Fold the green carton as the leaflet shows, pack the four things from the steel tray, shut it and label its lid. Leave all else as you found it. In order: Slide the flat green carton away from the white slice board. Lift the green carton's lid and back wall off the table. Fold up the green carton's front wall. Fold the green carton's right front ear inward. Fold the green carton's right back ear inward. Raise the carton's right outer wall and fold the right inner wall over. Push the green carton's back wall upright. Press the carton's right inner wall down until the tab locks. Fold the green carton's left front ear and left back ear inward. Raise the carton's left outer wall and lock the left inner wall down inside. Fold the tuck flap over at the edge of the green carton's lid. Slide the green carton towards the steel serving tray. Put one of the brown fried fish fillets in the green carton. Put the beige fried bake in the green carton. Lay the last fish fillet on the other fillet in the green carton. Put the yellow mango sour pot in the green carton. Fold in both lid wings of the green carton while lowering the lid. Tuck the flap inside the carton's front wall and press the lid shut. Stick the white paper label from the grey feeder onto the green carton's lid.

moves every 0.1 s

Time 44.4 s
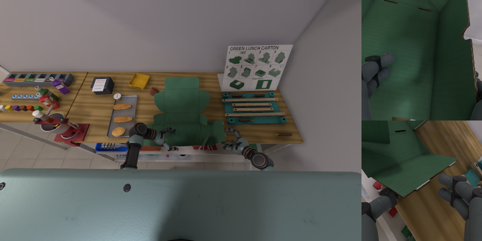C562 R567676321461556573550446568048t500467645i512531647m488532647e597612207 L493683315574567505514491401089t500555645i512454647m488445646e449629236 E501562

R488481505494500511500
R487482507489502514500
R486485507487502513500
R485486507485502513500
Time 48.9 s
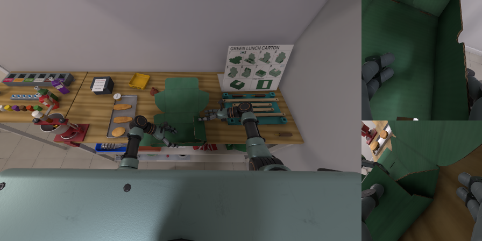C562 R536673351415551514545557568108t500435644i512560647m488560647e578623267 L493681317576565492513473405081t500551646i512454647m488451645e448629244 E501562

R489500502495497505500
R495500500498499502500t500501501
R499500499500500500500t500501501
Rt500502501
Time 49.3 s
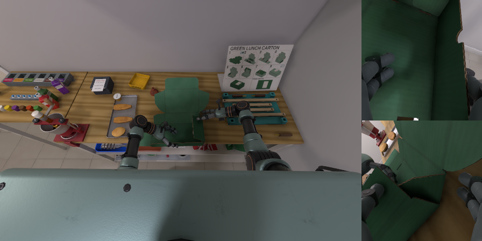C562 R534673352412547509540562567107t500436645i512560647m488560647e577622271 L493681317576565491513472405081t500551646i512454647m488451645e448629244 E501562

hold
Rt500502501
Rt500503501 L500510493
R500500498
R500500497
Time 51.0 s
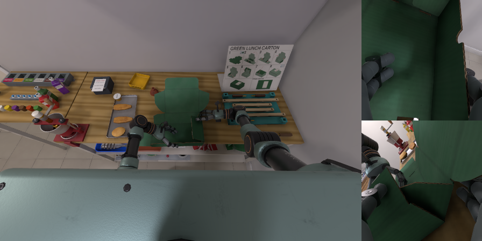C562 R529674352403523503518565574100t500441645i512558647m488558647e574613287 L493681317576565491513472405082t500551646i512454647m488451645e448629244 E501562

R498498497500501499500i500496500m500496500
R499497496500502498500t500503500i500495500m500495500
R499497497500502498500i500494500m500494500
R499497497500502498500t500502500
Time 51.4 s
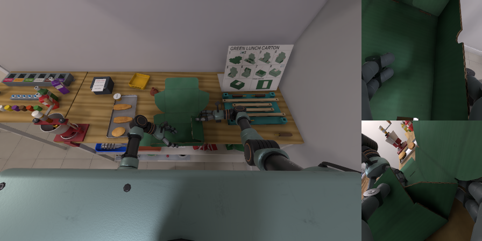C562 R529673351403525505521565573090t500445645i512552646m488552646e575617281 L493681317576565491513472405082t500551646i512454647m488451645e448629244 E501562

R499497497500502499500t500502500i500495500m500495500
R499497496500503499500t500503500i500499500m500494500
R499498496500503500500t500503500m500499500
R499498496500504500500t500503500
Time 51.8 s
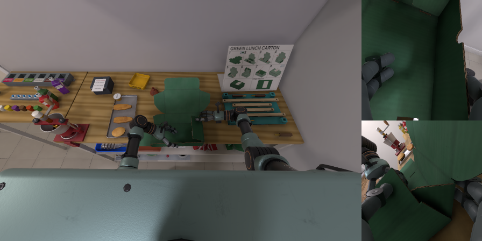C562 R529672349404525509524565573084t500449645i512551646m488550646e575620275 L493681317576565491513472405082t500551646i512454647m488451645e448629244 E501562

R499498496500504500500t500503500i500501500
R499498495499504500500t500504500
R499498496499504500500t500505500i500499500
R500498496500503500500t500508500i500490500m500490500
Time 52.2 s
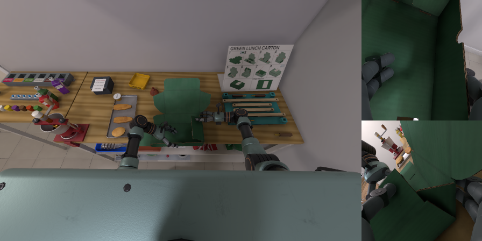C562 R529671348404525514528565571080t500455645i512551646m488552646e576623269 L493681317576565491513472405082t500551646i512454647m488451645e448629244 E501562

R500499496500503500500t500518499i500482500m500481500
Rt500524497i500477499m500475499
hold
Rt500522494i500481496m500476496
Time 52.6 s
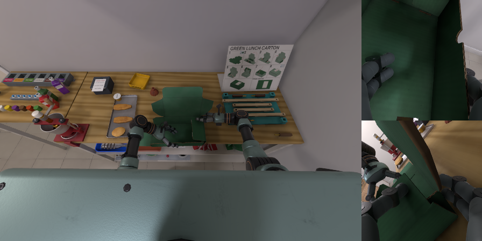C562 R529671347405525516529565570041t500473643i512528646m488535646e576624266 L493681317576565491513472405082t500551646i512454647m488451645e448629244 E501562

Rt500513497i500488498m500482497
Rt500505500i500494500m500487499
Rt500500502
Rt500498502i500502501m500495500
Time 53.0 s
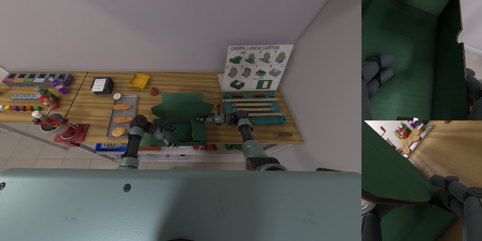C562 R529671348405525516529565570028t500478644i512520645m488526646e576624266 L493681317576565491513472405082t500551646i512454647m488451645e448629244 E501562

Ri500502501m500496500
Rt500500501m500497500
Rt500499501i500502501m500498500
Ri500502501
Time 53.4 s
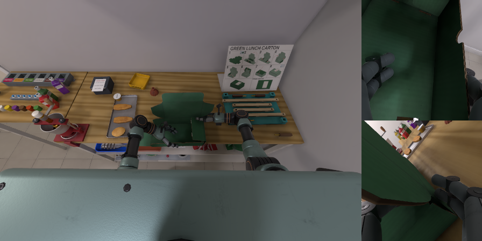C562 R529671348405525516529565570031t500476645i512522646m488526646e576624266 L493681317576565491513472405082t500551646i512454647m488451645e448629244 E501562

Rt500499500
hold
R499500500501500500500i500501500
R499501499507499498500
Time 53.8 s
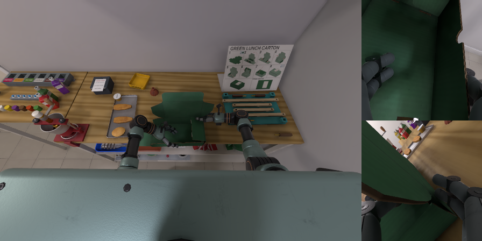C562 R529671348405525516529564571033t500474645i512523646m488526646e576624266 L493681317576565491513472405082t500551646i512454647m488451645e448629244 E501562

R498503499514499495500i500501500m500499500
R498504498518500493500
R499504498518500492500
R499504497514502491500t500486500i500515500m500513500
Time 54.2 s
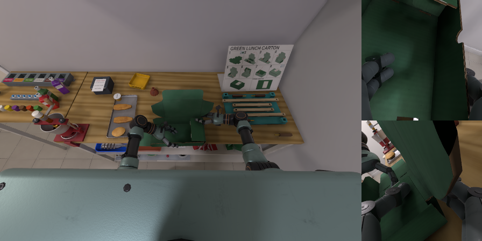C562 R528672348407530523534542584033t500474645i512524646m488526646e576625262 L493681317576565491513472405082t500551646i512454647m488451645e448629244 E501562

R499504497509504490500t500494501i500509500m500507500
R499505496506505490500t500486501i500511500m500511500
R499504495505506490500t500491501i500502500m500502500
R500505495503507490500t500483500i500508500m500508500
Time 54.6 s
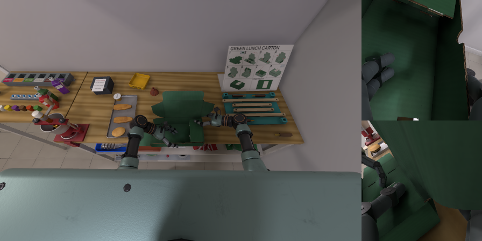C562 R528673348414540533546529584051t500467645i512535647m488535647e574627253 L493681317576565491512472405081t500551646i512454647m488452645e448629244 E501562

R501505496501508490500t500482499m500506500
R501506497499509489500t500481499
R501506498499510489500t500484499
R501506498498510491500t500486500i500501500
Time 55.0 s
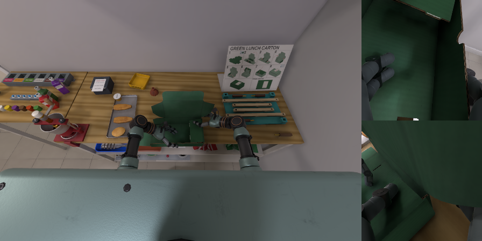C562 R529674348426551544560522577068t500456644i512541647m488541647e572629246 L493681317576565491512472405081t500551646i512454647m488452645e448629244 E501562

R502506497497511492500t500489500
R502506498496512492500
R502506498496513491500t500494501
R502504497497514491500t500497501
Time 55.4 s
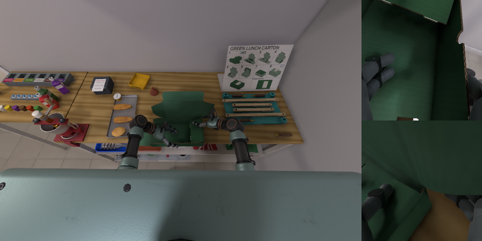C562 R531676348441562552575518564076t500448645i512541647m488541647e567629240 L493681317576565491512472405081t500551646i512454647m488452645e448629245 E501562

R502503495497515492500t500501501
R501502495498516492500t500503501
R501502495498516493500t500505501
R501501497499511495500t500506501
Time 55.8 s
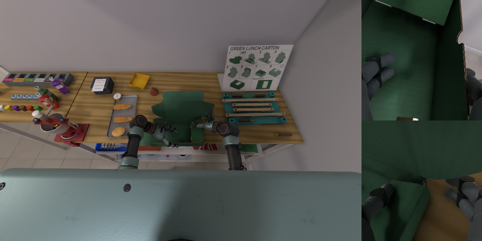C562 R533677346459568560588512546073t500451646i512541647m488541647e557629233 L493681317576565491512472405081t500551646i512454647m488451646e448629245 E501562

Rt500506500
Rt500507500
Rt500507500
Rt500507500
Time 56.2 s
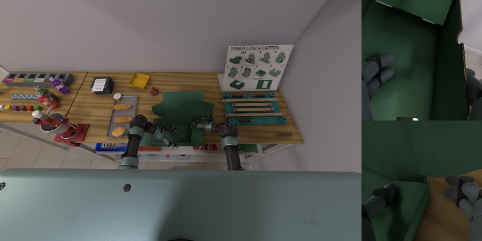C562 R533677346460569561588511545069t500455646i512541647m488541647e555629231 L493681317576564491512472405081t500551646i512454647m488451646e448629245 E501562

hold
Rt500501500i500496500m500496500
R501501499500499498500t500499500i500495500m500495500
R502501496500498497500i500495500m500495500
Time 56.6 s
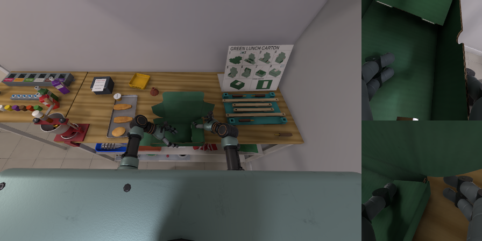C562 R533677345460569560588510546066t500454646i512538647m488538647e555629231 L493681317576564491512472405081t500551646i512454647m488451646e448629245 E501562

R503502494500497497500i500495500m500495500
R503502491500496497500i500495500m500495500
R503503489500495497500i500495500m500495500
R503502489500495497500i500495500m500495500
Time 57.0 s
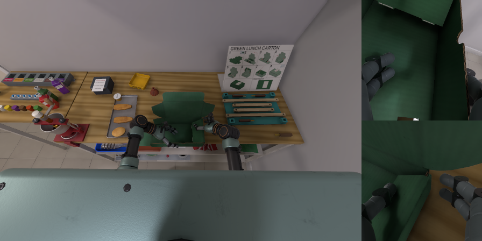C562 R534678342460570559586506551061t500454646i512533647m488533647e556628229 L494681317576564491512472405081t500551646i512454647m488452646e449629244 E501562

R503502490500496497500i500495500m500495500
R503502490500496497500i500495500m500495500
R503503489500495497500i500495500m500495500
R503502489500495497500i500495500m500495500
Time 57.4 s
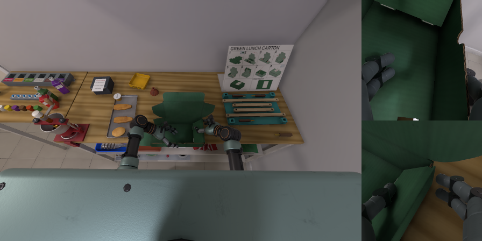C562 R534678339460572557583503555056t500455646i512527647m488527647e557628227 L494681317576564490512472405081t500551646i512454647m488453646e449629245 E501562

R503502489500495497500i500495500m500495500
R502502490500495497500i500495500m500495500
R502502493i500495500m500495500
Ri500495500m500495500
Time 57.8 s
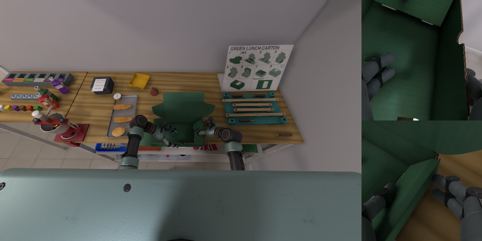C562 R535678336459572556581500559050t500455646i512522647m488521647e558628225 L494681317576564490512472405081t500551646i512454647m488453646e448629245 E501562

R501501497499499499500i500495500m500495500
Ri500499500m500495500
Rm500495500
Rm500495500
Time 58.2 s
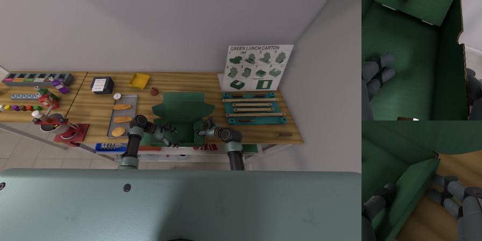C562 R535678336460573555581500559046t500455646i512521647m488516647e558628225 L494681317576564490512472405081t500551646i512454647m488453646e448629245 E501562

Rm500495500
Rm500495500
Rm500495500
Rm500495500
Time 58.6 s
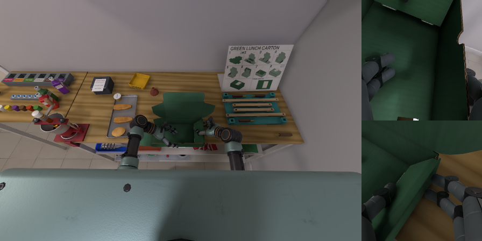C562 R535678336460573555581500559044t500455646i512521647m488510647e558628225 L494681317576564490512472405081t500551646i512454647m488453646e448629245 E501562

Rm500495500
Rm500495500
Rt500506499i500495498m500496498
Rt500517498i500487496m500490495
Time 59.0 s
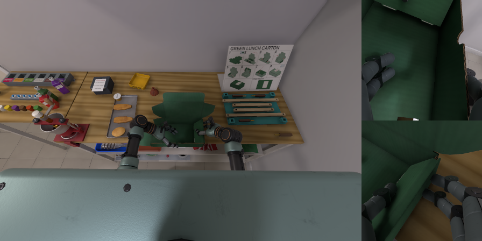C562 R535678336460573555581500559041t500456646i512520646m488508647e558628225 L493681317576564490512472405081t500551646i512454647m488453646e448629245 E501562

Rt500527494i500480492m500483490
Rt500527494i500479492m500481489
Rt500525494i500475491m500477489
Rt500521494m500479491
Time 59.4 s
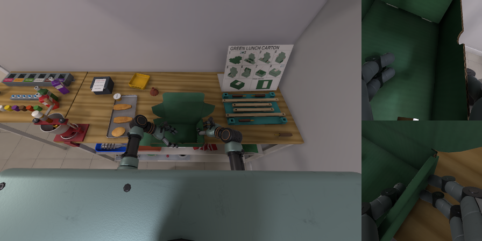C562 R535679336460573555581499559024t500469644i512516646m488503645e558628225 L493681317576564490512472405081t500551646i512454647m488453646e448629245 E501562

hold
Rt500522493
Rm500480489
Ri500478490
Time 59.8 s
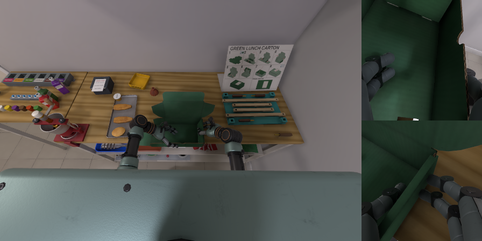C562 R535679336461573556581499559021t500471644i512515647m488502646e557628225 L493681317576564490512472405081t500551646i512454647m488453646e448629245 E501562

hold
hold
hold
Rt500518494i500477490m500479488
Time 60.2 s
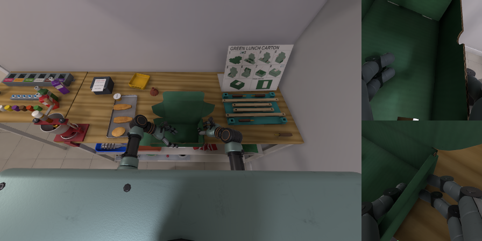C562 R535679336461573556581499559019t500473644i512515647m488502646e557628224 L493681317576564490512472405081t500551646i512454647m488453646e448629245 E501562

hold
hold
hold
hold
hold
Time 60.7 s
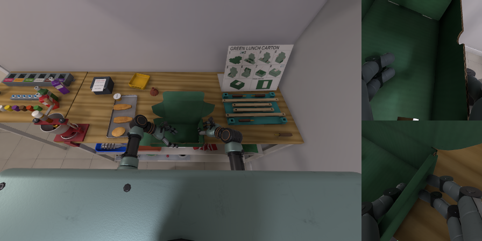C562 R535679336461573556581499559018t500473644i512514647m488502646e557628224 L493681317576564490512472405081t500551646i512454647m488453646e448629245 E501562

hold
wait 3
Rt500511497i500482492m500484491
Rt500505499i500486494m500487493
Rt500502500i500488496m500489495
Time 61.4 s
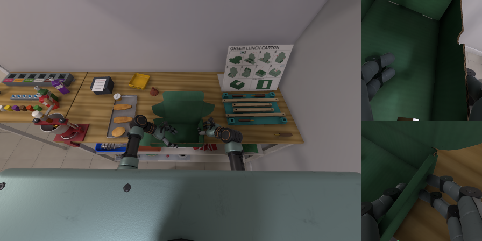C562 R535679336461573555581499559019t500472644i512514647m488502646e557628224 L493681317576564490512472405081t500551646i512454647m488453646e448629245 E501562

Rt500501500i500491497m500492497
Rt500499500i500492497m500494497
Ri500493498m500495498
Rt500498500i500494498
Rm500496498
Rt500501500i500493497m500494497
Rt500501500
Rt500498500i500495498m500496498
Ri500494498
Rt500499500m500495498
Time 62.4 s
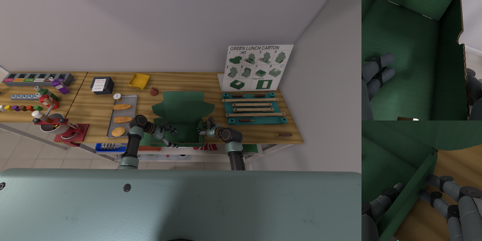C562 R535679336460573555581499559023t500468644i512514647m488502646e558628225 L493681317576564490512472405081t500551646i512454647m488453646e448629245 E501562

Rt500499501m500496499
hold
Ri500494498
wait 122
R497501498500501501500m500496498
R496501496500503501500t500502500i500498499m500502499
R495501495500504500500t500505500i500505499m500513500
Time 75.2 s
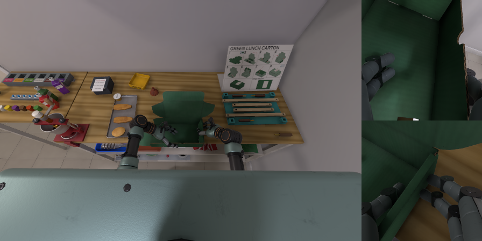C562 R535679335461573556582500557025t500468645i512516647m488505647e557628224 L493681317576564490512472405081t500551646i512454647m488453646e448629245 E501562

R495502494499504500500t500506501i500509500m500519500
R496502494499504500500t500506500i500507499m500519499
R498502495500504500500t500505500i500505499m500513500
R499501497t500503500i500502499m500506500
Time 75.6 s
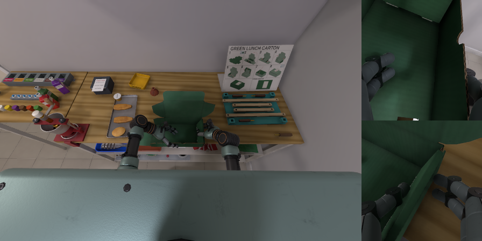C562 R534679334465573558585500552032t500475645i512525646m488523646e553627221 L494681317576564490512472405081t500551646i512454647m488453646e448629245 E501562

Ri500501500
Ri500499500
Ri500497500m500496500
Ri500496500m500495500
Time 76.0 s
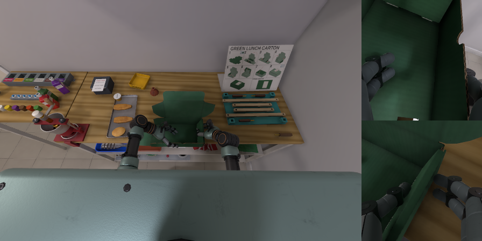C562 R534679333465573558585500552030t500476645i512524646m488523647e553626221 L494681317576564490512472405081t500551646i512454647m488453646e448629245 E501562

R501501500i500496500
Ri500501500m500495500
Ri500501500m500495500
Rm500495500
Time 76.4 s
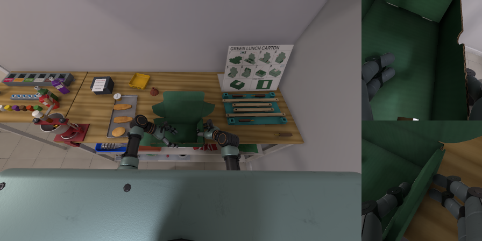C562 R534679334465573558585500552027t500476646i512524646m488517647e553627221 L494681317576564490512472405081t500551646i512454647m488453646e448629245 E501562

Rm500495500
Rm500495500
Rm500495500
Rm500495500
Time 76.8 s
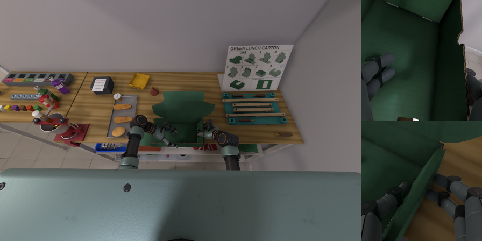C562 R534679334465573558585500552025t500476645i512524646m488512647e553627221 L494681317576564490512472405081t500551646i512454647m488453646e448629245 E501562

Rm500498500
Rt500510497i500493498m500493497
Rt500520492i500485495m500486493
Rt500526488i500480493m500481490
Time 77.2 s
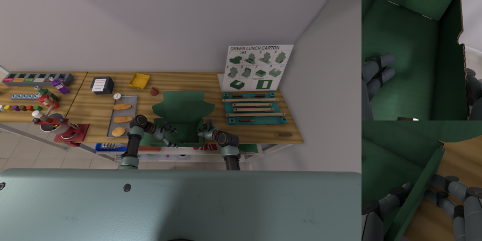C562 R534680334465573558585499552016t500482644i512520645m488510646e553627221 L493681317576564490512472405081t500551646i512454647m488453646e448629245 E501562

Rt500519492i500484495
R500499499t500519491i500483494m500481490
R501498499t500516493
Rt500517492i500482493m500480490
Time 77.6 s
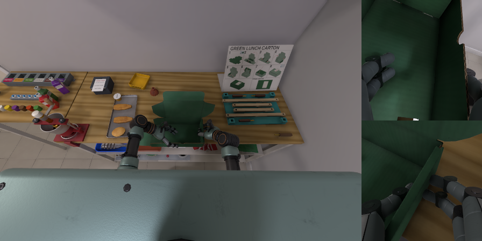C562 R534680333465573558585499552010t500486643i512518645m488507645e553627220 L493681317576564490512472405081t500551646i512454647m488453646e448629245 E501562

Rt500518492
R501498500i500482493m500481491
hold
Rm500481491
Rt500519491
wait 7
Rm500480490
hold
R500497499
hold
hold
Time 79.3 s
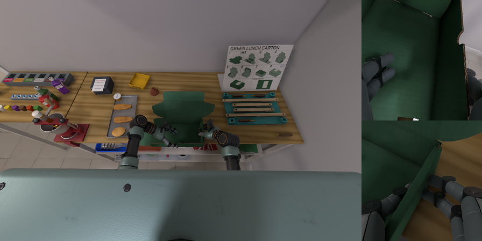C562 R535680333465573558586499552009t500485643i512516645m488506646e553626220 L493681317576564490512471405081t500552646i512454647m488453646e448629245 E501562

R500500499500499501500t500518492i500484494m500483491
R500503499t500514494i500487495m500485492
R500506498t500512496i500489496m500487494
R500509497t500510497i500491497m500488494
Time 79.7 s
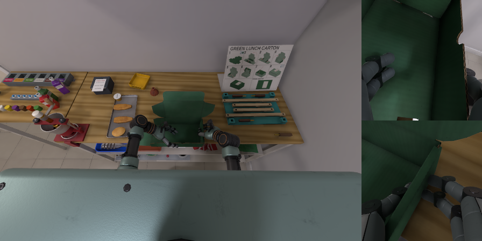C562 R535680334465572559586499552010t500484644i512516645m488506646e554627221 L493681317576564490512472405081t500551646i512454647m488452646e448629245 E501562

R500511497t500509497i500492497m500489495
R500513497t500508497m500490495
R500513497t500508498i500493498m500491496
Rt500509497i500494499m500493497
Ri500495499
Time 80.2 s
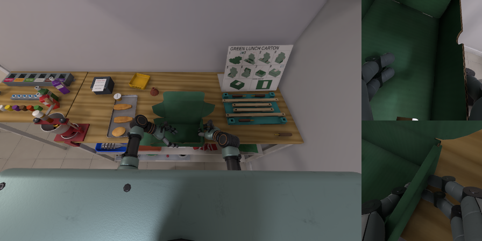C562 R535681334465572560586499552010t500484644i512516645m488506645e554627221 L494681318576564490512472405081t500551646i512454647m488452646e448629246 E501562

Rt500508497
R500512497t500507498i500495499m500493498
R500514496t500506498i500496499m500494498
R500516496i500497499m500495498
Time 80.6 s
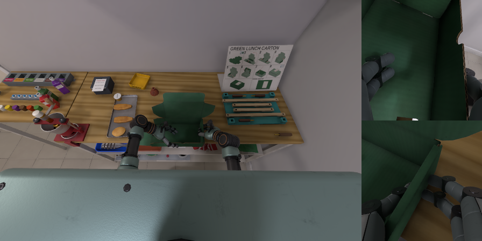C562 R535681334464572560586500552010t500484644i512516645m488506646e555627221 L494681318576564490512472405081t500551646i512454647m488452646e449629246 E501562

R500518495t500505498
R500519495t500504499
Ri500497500m500495499
hold
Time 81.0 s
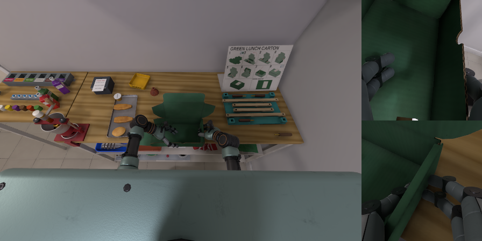C562 R535681334465572560586500551010t500484643i512516645m488507645e555627222 L494681318576564490512472405081t500551646i512454647m488452646e449629246 E501562

hold
hold
R500511496t500502500i500499500m500498499
R500506497t500501500i500500499m500500499
R500501499t500498500i500501500m500502500
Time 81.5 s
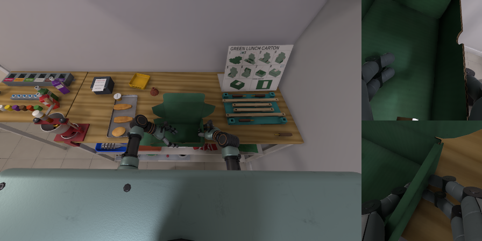C562 R535681334465573559586500551011t500484644i512517645m488507646e554627221 L494681317576564490512471405081t500551646i512454647m488452646e449629245 E501562

R501497500t500497500i500503500m500503500
R501494500t500496500i500504500m500504500
R500492500t500491500i500509500m500512500
R500493500t500488501i500508501m500517501
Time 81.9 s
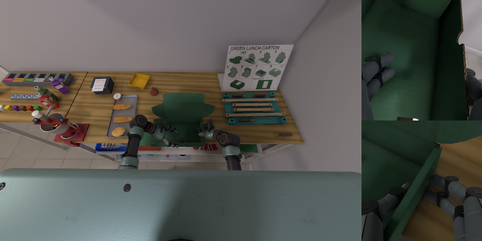C562 R535679333464573558585500552020t500479644i512521645m488512646e554627221 L493681317576564490512471405081t500551646i512454647m488453646e448629245 E501562

R500494500t500492501i500505501
R500496500t500497501i500502501
Rm500504500
R500500500
hold
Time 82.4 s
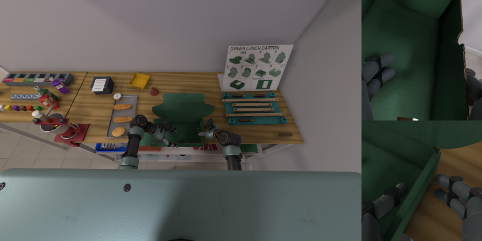C562 R535677333464573558585500552038t500472645i512527646m488527647e554627220 L493681317576564490512471405081t500551646i512454647m488453646e448629245 E501562

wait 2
R500501500
hold
R500501501
hold
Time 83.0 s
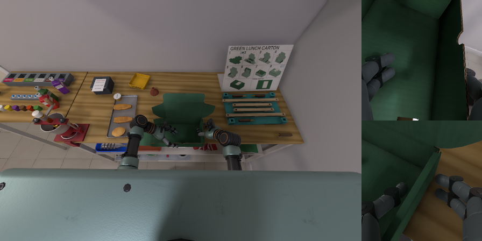C562 R535678334464573558585500552038t500472645i512527646m488527647e554627221 L493681317576564490512471405081t500551646i512454647m488453646e448629245 E501562

hold
hold
R500488489500495500500t500491500i500509500m500509500
R500477480501489500500t500483500i500518500m500518500
R501472481502485500500m500516500
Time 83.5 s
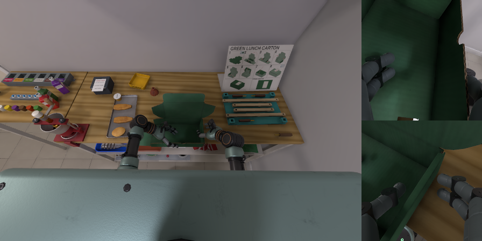C562 R535673329460573556581500559051t500465645i512533647m488533647e556626217 L494681317576564490512471405081t500551646i512454647m488453646e448629245 E501562

R500475490502483500500t500490500i500511500 L499506493
R498478495502482500500 L495489492t500503501i500494501m500494502
R495481497502481500500 L489470492t500511501i500485501m500487501
R491485496501481499500 L480457497498500499500t500517500i500482500m500483500
